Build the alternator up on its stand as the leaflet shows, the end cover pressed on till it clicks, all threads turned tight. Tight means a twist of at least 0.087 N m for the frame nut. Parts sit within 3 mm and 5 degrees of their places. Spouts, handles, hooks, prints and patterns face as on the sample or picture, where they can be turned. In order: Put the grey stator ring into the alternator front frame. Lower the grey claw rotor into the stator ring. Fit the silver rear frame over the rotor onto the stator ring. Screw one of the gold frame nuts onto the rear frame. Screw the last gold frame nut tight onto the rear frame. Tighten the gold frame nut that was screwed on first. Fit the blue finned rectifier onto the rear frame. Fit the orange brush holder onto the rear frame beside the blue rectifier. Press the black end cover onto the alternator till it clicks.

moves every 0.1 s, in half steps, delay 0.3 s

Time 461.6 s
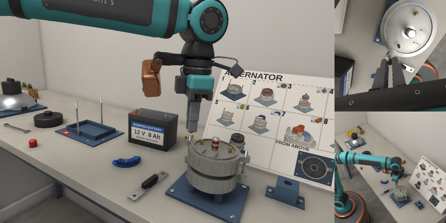C517 R515545365499600499511499401009

R498510500
R498514500
R498514500
R496512499
R496512499
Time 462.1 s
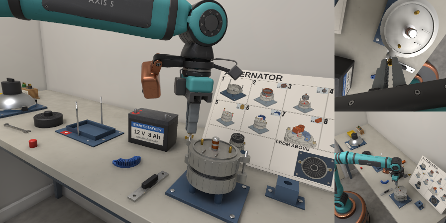C517 R515547365499600499511499401009

hold
hold
hold
R496500499500544500500
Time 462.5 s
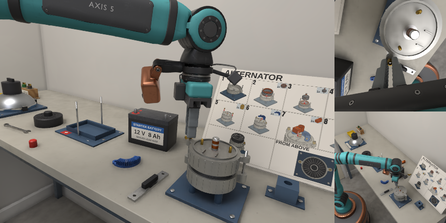C517 R515549365500600500511500401009

R496502501500590500500
R496502501500624500500
R496500501502632500500
R498500500502634500500
